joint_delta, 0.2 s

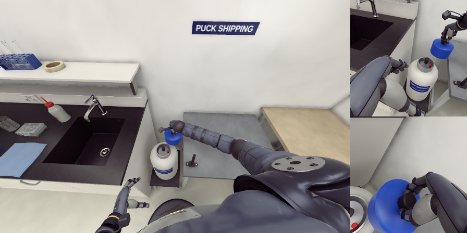R joints 28 29 -52 84 8 -60 59, 572 -187 586, 0 0 -100, 99 -15 0, 29, tips 15 25 124, 24 69 125, 6 69 125, -10 42 56, -22 42 51. L joints -44 25 -21 134 -1 -33 59, 262 80 672, 11 -63 -77, -98 -18 0, 96, tips 15 12 123, 21 -106 124, 4 -106 125, -13 -107 122, -28 -104 102. Torso joints 889. Base. Head -21 49. Camera 123 -28 1298, 61 -24 -75, -36 -93 0

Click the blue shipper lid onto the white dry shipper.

R496457484516461455528485t501517496i499491498m500491497r500500501l500500500 L500500500499500501500500 B500500500
